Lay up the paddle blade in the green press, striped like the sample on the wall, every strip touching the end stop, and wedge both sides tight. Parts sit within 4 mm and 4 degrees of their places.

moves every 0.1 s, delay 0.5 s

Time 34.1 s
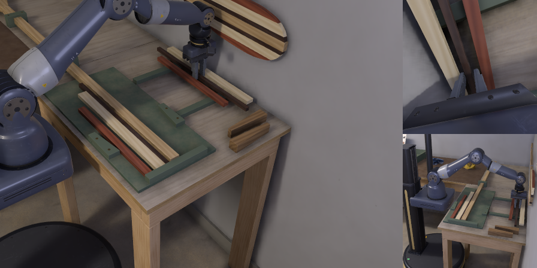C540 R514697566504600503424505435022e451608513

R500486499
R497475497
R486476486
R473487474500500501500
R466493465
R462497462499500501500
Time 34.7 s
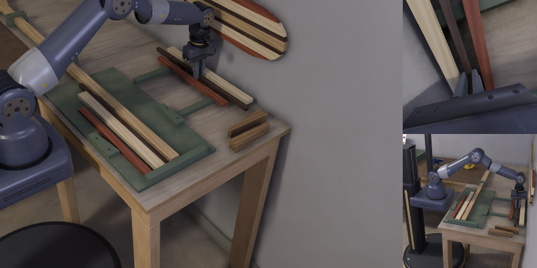C540 R514695566504600503424505435013e451607513

R461499462
R461501462499500501500
R461502461499501501500
R461502461499501502500
R461502461
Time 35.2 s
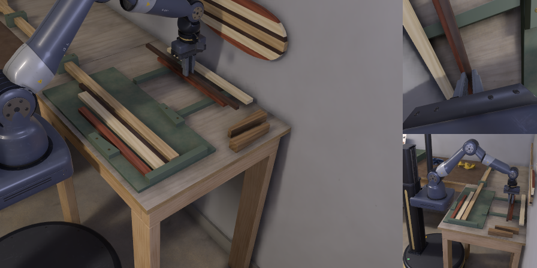C540 R503688554504600503424505435013e444593506

R461503462499500501500
R461502462
R464502463499500501500
R471502470
R480501480499500501500
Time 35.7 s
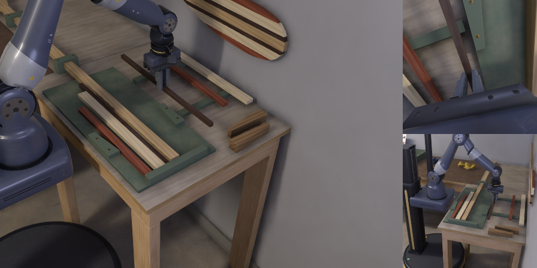C540 R480690531502600502424502435013e428576491

R488500489
R495500495
R499500498
hold
hold
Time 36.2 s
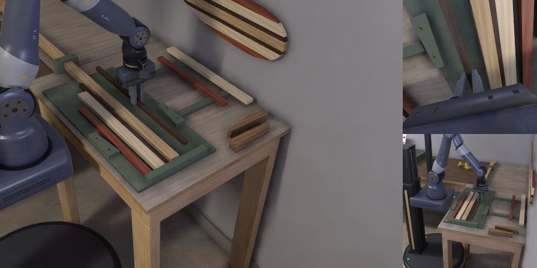C540 R465691515501600501424501435013e419570482

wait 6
R500506500500499500500
R501512499
R502514498
R503511495
R504507493
R506503492
